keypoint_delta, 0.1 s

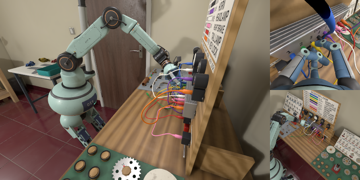R 233 300 569, 31 46 -83, -93 33 -16, 18, tips 0 28 102, 12 1 143, -11 3 143. Base. Camera 1305, -2 48 88, 100 4 0

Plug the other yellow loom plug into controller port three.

R500502500490500498519491502t500500500i482497491m517495491 B500500500
